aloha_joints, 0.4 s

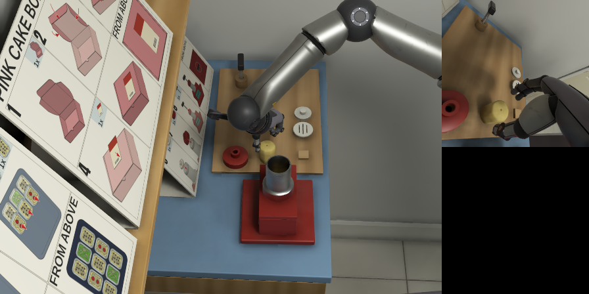R joints 116 28 39 79 113 97 -17, 495 -243 85, -1 0 -100, -64 -77 0, 55, tips 12 6 105, 20 73 106, 5 73 106, -9 34 56. Torso joints 772. Base. Camera 615 860 1352, -1 -65 -76, -100 7 -4
[2.030, 0.488, 0.677, 1.372, 1.971, 1.689, -0.301, 0.68, 0.012, 0.006, 0.105, 0.020, 0.073, 0.106, 0.005, 0.073, 0.106, -0.009, 0.034, 0.056, 0.772, 0.000, 0.000, 0.000]

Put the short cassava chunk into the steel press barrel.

[2.031, 0.493, 0.673, 1.383, 1.962, 1.681, -0.305, 0.68, 0.012, 0.006, 0.105, 0.020, 0.073, 0.106, 0.005, 0.072, 0.106, -0.009, 0.034, 0.056, 0.772, 0.000, 0.000, 0.000]
